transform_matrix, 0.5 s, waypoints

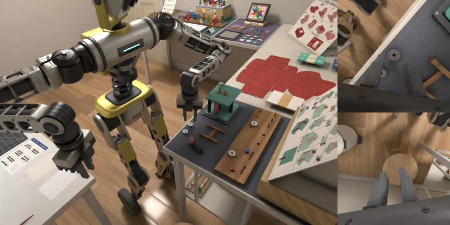R 301 -358 194, 0 0 -100, -50 87 0, 20. L 280 129 51, 0 0 -100, 83 56 0, 33. Base. Camera 763 -420 715, -57 50 -65, 71 70 -8
right matrix: -0.868 -0.497 0.001 0.301 -0.497 0.868 0.002 -0.358 -0.002 0.001 -1.000 0.194; gripper: 0.020
left matrix: -0.565 0.825 -0.002 0.280 0.825 0.565 -0.004 0.129 -0.002 -0.004 -1.000 0.051; gripper: 0.033
base: 0.000 0.000 0.000

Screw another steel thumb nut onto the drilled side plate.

left matrix: -0.565 0.825 -0.002 0.280 0.825 0.565 -0.004 0.129 -0.002 -0.003 -1.000 0.022; gripper: 0.044
